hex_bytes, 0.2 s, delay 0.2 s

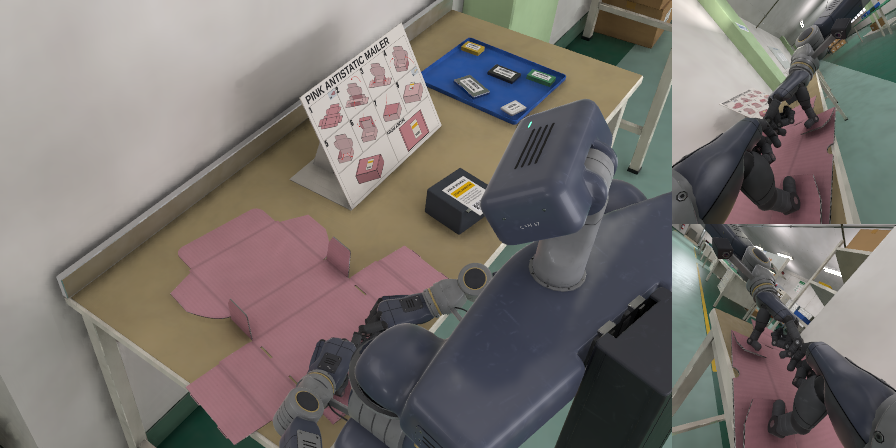R 84 1213 907, -49 86 -12, -84 -50 -20, 29, tips 16 16 107, 16 77 107, 6 44 75, -10 40 66, -21 39 60. L 35 1212 861, 19 86 47, -33 51 -80, 30, tips 16 -15 107, 16 -76 108, 6 -44 74, -10 -40 66, -22 -39 59. Base. Camera 1241, 0 69 72, 100 -1 0

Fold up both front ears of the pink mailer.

7EF81374D8D2854765AF08008008008008008008008008008008008008008008007E97EE7407268448A6AF18008008007FF7F37FD800800800800800800800800800800800800
